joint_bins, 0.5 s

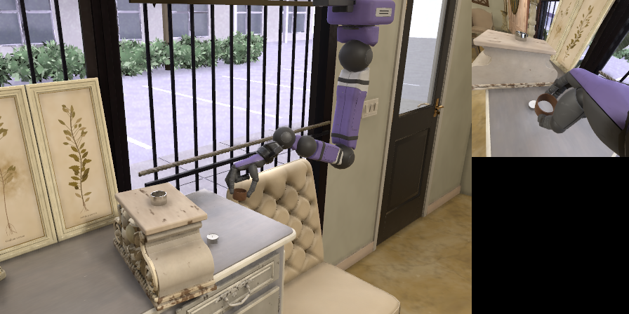R joints -2 0 120 44 -62 7, 497 -83 155, 43 18 -89, 66 -73 18, 38, tips 15 17 122, 24 70 123, 6 70 122, -8 28 65, -17 31 56. Torso joints 538. Base. Camera 1373 820 703, -65 -68 -32, -72 69 0

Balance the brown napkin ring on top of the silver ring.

134 195 83 142 111 103 64 128 128 128 128 128 128 128 128 128 128 128 128 128 128 128 128 128 128 128
